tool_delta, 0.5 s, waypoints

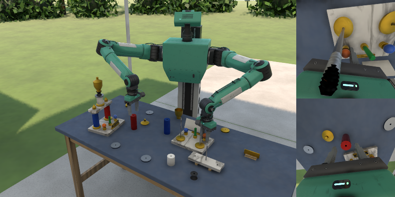R -114 742 1431, 0 100 -1, -56 -1 -83, 60. L 306 828 1242, 0 100 0, -61 0 80, 24. Base. Camera 869, -1 42 91, 100 3 0

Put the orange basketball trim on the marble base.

R500500500500500500500 L501500506500500500515 B500500500
